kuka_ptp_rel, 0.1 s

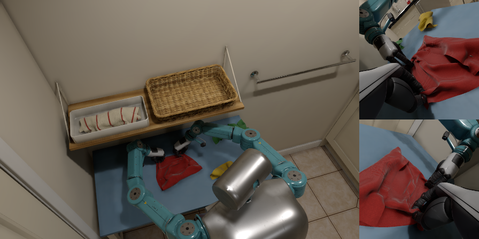R joints 88 6 -85 52 102 -55 -45, 603 42 13, 0 0 -100, 14 99 0, 0, tips 17 48 121, 25 56 124, 5 56 123. L joints 82 27 -66 50 102 -79 -78, 615 180 14, 1 0 -100, 7 100 0, 0, tips 15 -42 122, 20 -56 124, 4 -51 122. Torso joints 202. Base. Camera -146 358 1386, 56 -24 -79, -43 -90 -3

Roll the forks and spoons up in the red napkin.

R: SET_index({index_x 0.3, index_y -1.0, index_z 0.1})
